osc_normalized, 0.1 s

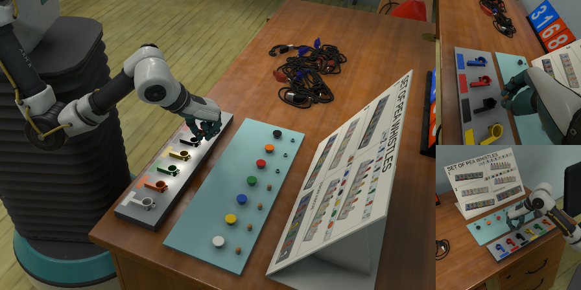R 486 -214 63, 3 2 -100, 87 48 4, 2, tips 15 39 125, 24 57 126, 6 55 126, -10 40 65, -22 39 59. Camera 570 -971 701, -5 75 -66, 100 7 0

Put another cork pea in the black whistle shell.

[-0.040, 0.013, -0.013, 0.000, 0.000, 0.000, 0.98, 0.000, 0.000, 0.000, 0.000, 0.000, 0.000, 0.000, 0.000, 0.000, 0.000, 0.000, 0.000, 0.000, 0.000, 0.000]
